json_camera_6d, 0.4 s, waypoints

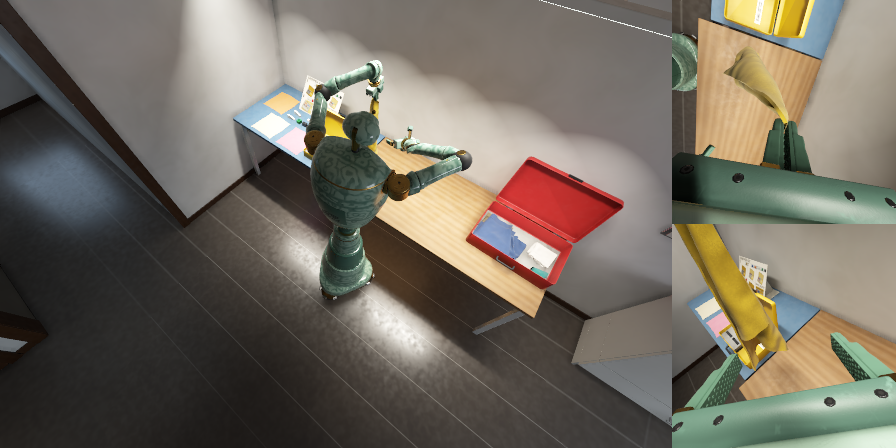R 366 -503 1670, -21 -45 87, 97 -20 14, 110. L 231 -725 1610, 20 26 94, 56 -82 10, 3. Base. Camera 1720, 1 -52 -86
{"right": {"position": [0.366, -0.503, 1.670], "rotation": [-0.109, -0.871, -0.479, 0.971, -0.197, 0.136], "gripper": 0.110}, "left": {"position": [0.231, -0.725, 1.610], "rotation": [-0.806, -0.503, 0.312, 0.555, -0.825, 0.105], "gripper": 0.003}, "base": [0.000, 0.000, 0.000]}

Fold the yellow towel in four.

{"right": {"position": [0.365, -0.503, 1.670], "rotation": [-0.110, -0.871, -0.478, 0.971, -0.197, 0.135], "gripper": 0.110}, "left": {"position": [0.230, -0.725, 1.610], "rotation": [-0.805, -0.505, 0.313, 0.557, -0.824, 0.103], "gripper": 0.001}, "base": [0.000, -0.009, 0.000]}
